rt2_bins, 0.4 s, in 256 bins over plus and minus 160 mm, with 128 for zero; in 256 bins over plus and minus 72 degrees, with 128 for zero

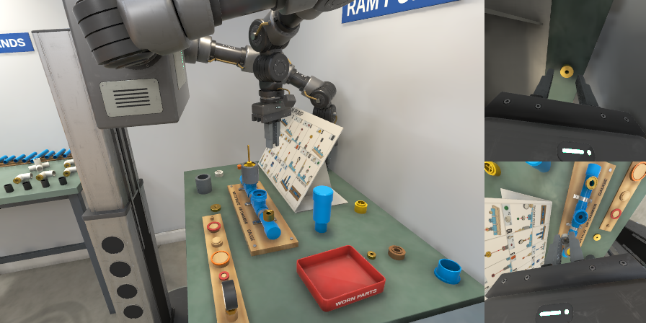R 371 -39 239, 0 0 -100, -84 -54 0, 15. L 636 230 39, 0 0 -100, 100 10 -1, 44. Base. Camera 216 -767 491, 8 92 -38, 99 -11 -6

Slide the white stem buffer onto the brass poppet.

0 90 183 136 128 128 128 227 128 128 128 128 128 128 154 128 128 128
